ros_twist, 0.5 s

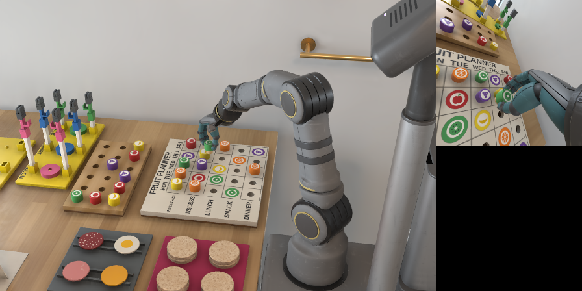R 365 -341 92, 1 0 -100, 71 -70 0, 23, tips 13 22 104, 21 58 105, 6 58 105. Base. Camera 119 970 984, 14 -82 -56, -99 -16 -1

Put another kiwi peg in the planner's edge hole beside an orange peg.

twist: {linear: {x: -0.195, y: -0.049, z: -0.028}, angular: {x: -0.01, y: 0.00, z: -0.02}}
gripper: {position: 0.009}
thumb: {thumb_x: 0.000, thumb_y: 0.000, thumb_z: 0.000}
index: {index_x: 0.000, index_y: 0.000, index_z: 0.000}
middle: {middle_x: 0.000, middle_y: 0.000, middle_z: 0.000}
cmd_vel: {linear: {x: 0.000, y: 0.000}, angular: {z: 0.000}}
